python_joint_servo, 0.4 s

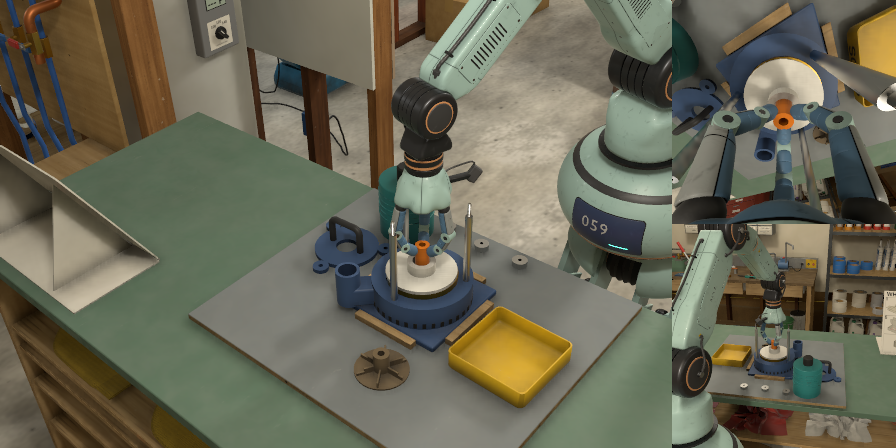R joints 15 27 98 2 48 -49, 489 -133 992, 1 0 -100, 84 55 0, 18, tips 0 -17 146, 14 8 146, -15 9 145. Torso joints 302. Camera 1331 508 1802, -58 -57 -58, -67 74 -6
arm.servo_j([0.263, 0.477, 1.716, 0.034, 0.843, -0.863])
arm.gripper.move(0.018)
arm.move_thumb(0.000, -0.017, 0.146)
arm.move_index(0.014, 0.008, 0.146)
arm.move_middle(-0.015, 0.009, 0.145)
torso.move(0.302)

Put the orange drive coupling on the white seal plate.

arm.servo_j([0.262, 0.494, 1.723, 0.035, 0.820, -0.864])
arm.gripper.move(0.003)
arm.move_thumb(0.000, -0.007, 0.142)
arm.move_index(0.002, 0.001, 0.139)
arm.move_middle(-0.003, 0.001, 0.139)
